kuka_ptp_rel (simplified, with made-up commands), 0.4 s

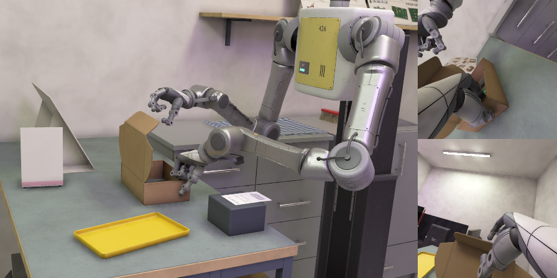R joints 2 13 -20 125 12 -35 22, 601 -111 238, 59 53 -61, 70 4 71, 20, tips 16 25 122, 17 76 124, 7 47 80, -11 43 71. L joints 23 29 -51 108 34 -47 -25, 566 22 40, 38 -8 -92, -18 97 -16, 0, tips 17 -40 134, 17 -60 135, 7 -49 68, -11 -47 60. Torso joints 861. Base. Camera 1051 1382 522, -38 -90 -22, -93 37 6

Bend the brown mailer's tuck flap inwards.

R: PTP_REL {A1 6.04, A2 18.29, A3 3.21, A4 2.71, A5 18.32, A6 -10.47, A7 4.46}
R: GRIP(20.5)
L: PTP_REL {A1 0.43, A2 0.80, A3 0.50, A4 2.14, A5 0.26, A6 -1.58, A7 1.02}
L: SET_thumb({thumb_x -1.0, thumb_y 17.0, thumb_z 5.5})
L: SET_index({index_x -2.5, index_y -14.9, index_z 5.3})
